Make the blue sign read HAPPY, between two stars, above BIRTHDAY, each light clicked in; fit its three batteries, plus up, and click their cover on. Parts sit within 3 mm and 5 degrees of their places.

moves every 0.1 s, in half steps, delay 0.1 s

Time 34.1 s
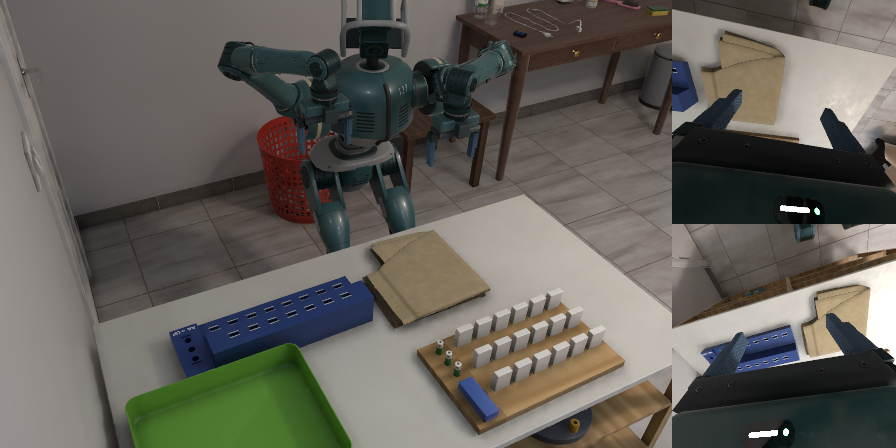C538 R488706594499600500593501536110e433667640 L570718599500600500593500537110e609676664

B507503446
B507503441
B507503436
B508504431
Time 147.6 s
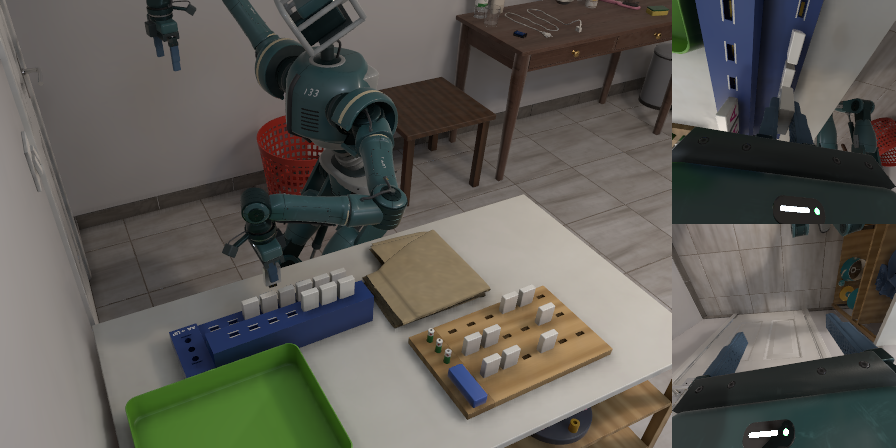C538 R374687678500600501556501417110e409648745 L456754525511599506456500590015e525713541

B550492499
B541494499
B530496500
B517497500
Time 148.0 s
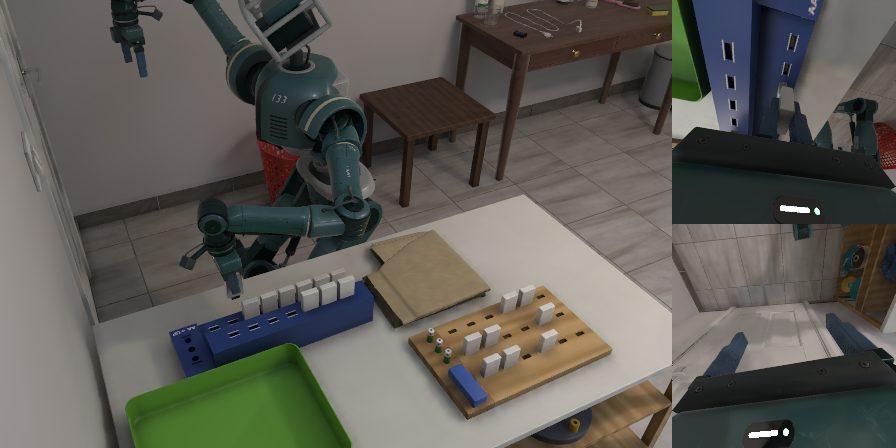C538 R354687669500600501556501417110e389648735 L437754516511599506456500590015e504713531

hold
hold
hold
hold
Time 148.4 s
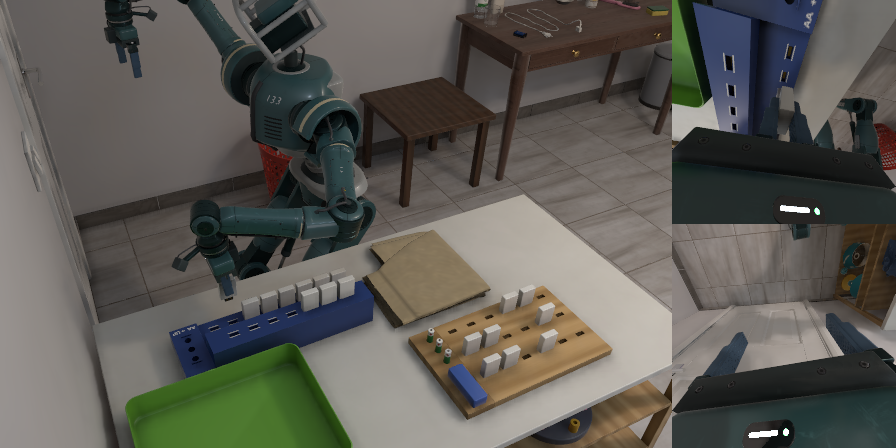C538 R353687668500600501556501417110e385648734 L435754515511599506456500590015e500713530

hold
hold
hold
L502520500
L504538499
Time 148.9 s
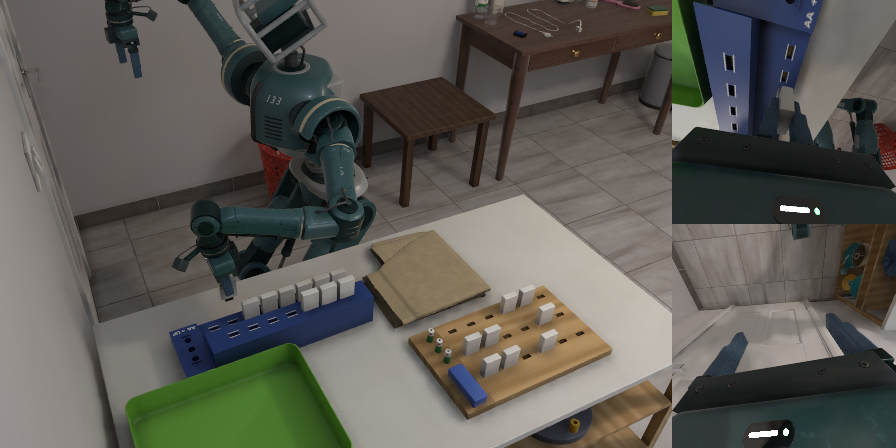C538 R353687668500600501556501417110e385648734 L435754515511599506456500590015e500713530

L504546499
L504542499
L504526501500498500500
L502508500
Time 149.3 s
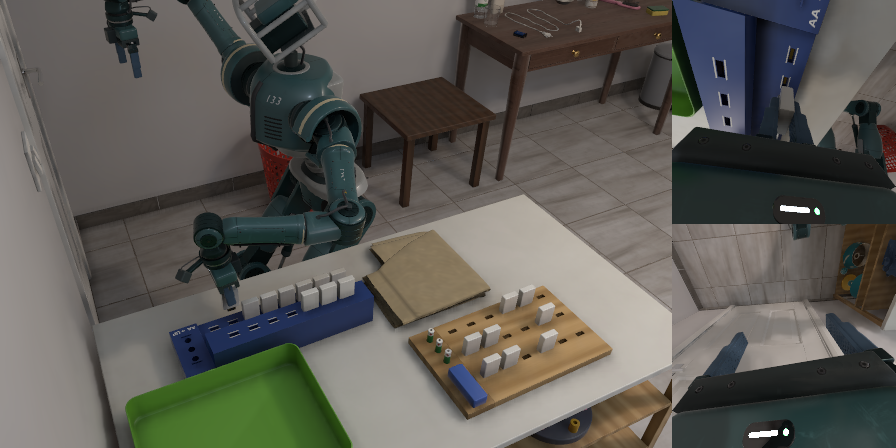C538 R352687668500600501556501417110e385648734 L435763515511599506456500590015e502715530

hold
L500500500
hold
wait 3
L498510500
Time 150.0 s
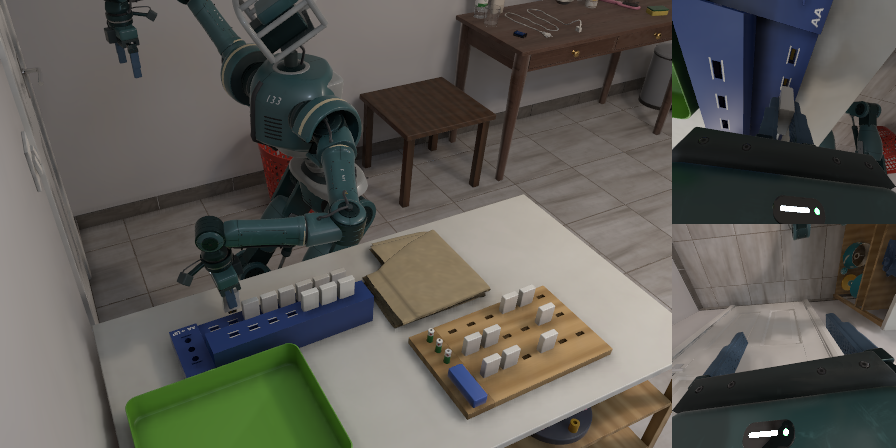C538 R352687668500600501556501417110e385648734 L436764515511599506455500589015e502715530

L498520500
L498528500
L498528500498500500500
L500524500
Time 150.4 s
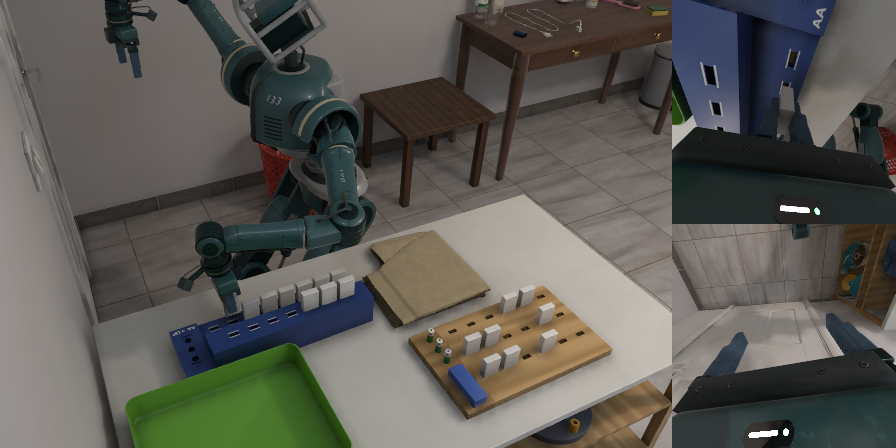C538 R352687668500600501556501417110e385648734 L435768515511599506455500589015e502716530

L500520502
L500518500
L500518500
L500520500
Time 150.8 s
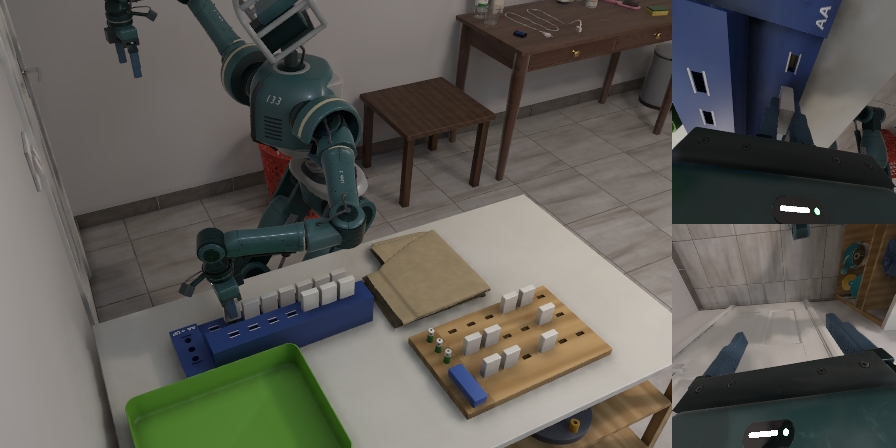C538 R352687668500600501556501417110e385648734 L435773515511599505455500589015e502718531

L500524500
L502534502
L502538502
L502538502
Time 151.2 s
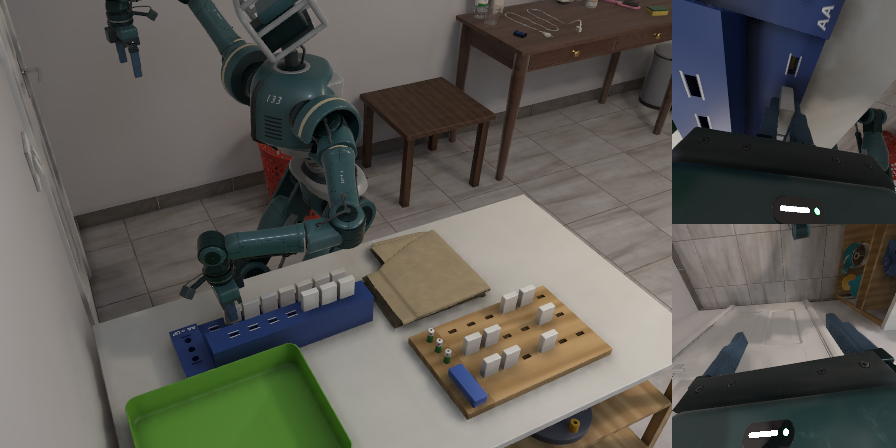C538 R353687669500600501556501417110e385648734 L435775515510599504455501589015e502719531

hold
hold
L500516500
L500504500502502500510
L500500500
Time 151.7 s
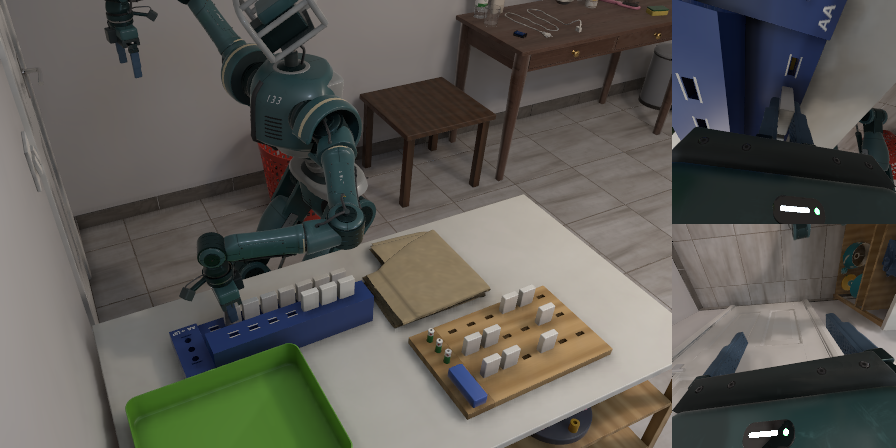C538 R353687668500600501556501417110e385648734 L435776515511599505455500589016e502719531

L500498500500500500500
hold
L500494500
L500474500
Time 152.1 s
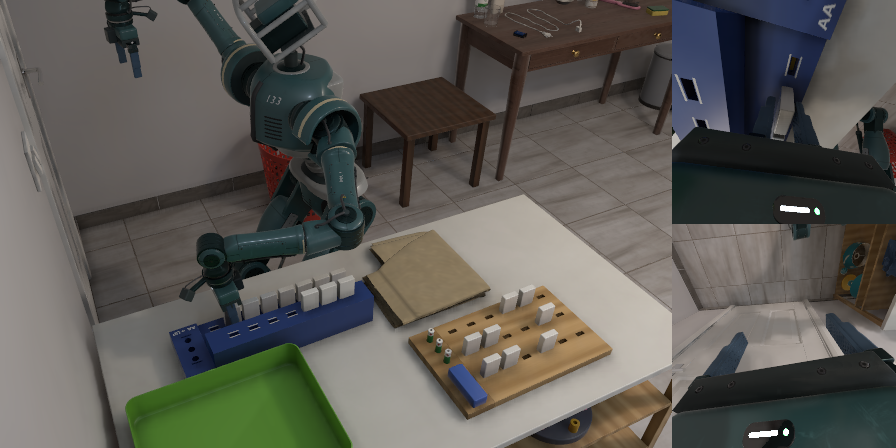C538 R352687668500600501556501417110e385648734 L435776515511599505456500590025e502719531

L500448500
L502420500
L508404499
L529406493498500500500
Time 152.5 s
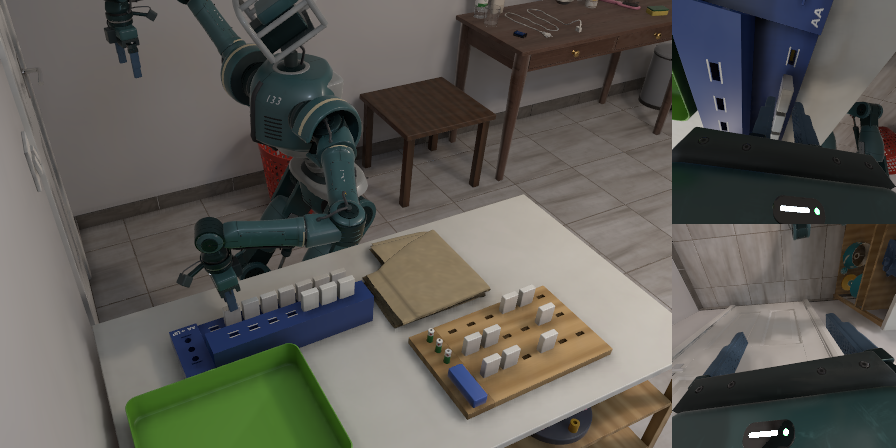C538 R352687668500600501556501417110e385648734 L435765515511599505455500590025e502716530

L556424485498500500516
L582456479498500500500
L599484475498500500500
L603500474498500500500
